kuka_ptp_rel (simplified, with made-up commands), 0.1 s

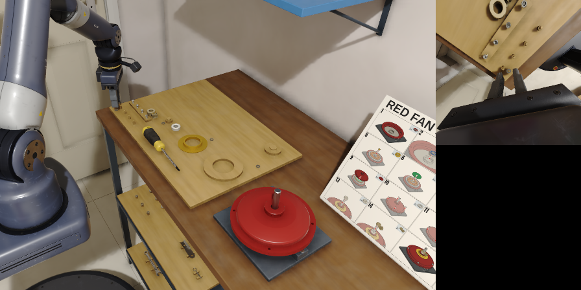R joints -42 41 87 1 53 74, 404 313 45, -1 1 -100, -54 -84 0, 22. Torso joints 498. Base. Camera 52 -738 715, 46 63 -62, 82 -57 3

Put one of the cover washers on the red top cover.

PTP_REL {A1 -0.49, A2 0.48, A3 0.43, A4 0.01, A5 -0.91, A6 0.48}
